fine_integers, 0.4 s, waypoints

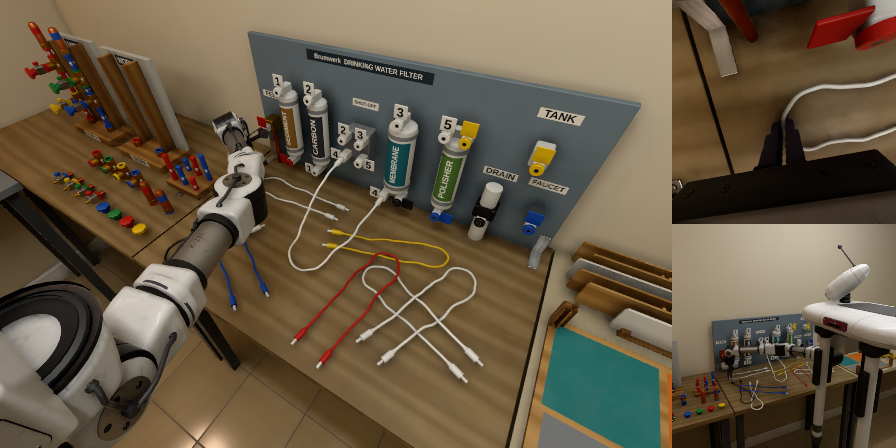R 859 394 14, 25 -1 -97, 1 -100 2, 6. Base. Camera 294 -296 684, 57 39 -72, 54 -84 -4
85892,39446,1428,31021,140,3880,640,0,0,0

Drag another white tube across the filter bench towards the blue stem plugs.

85648,39213,3133,31034,132,4013,36,6,7,4
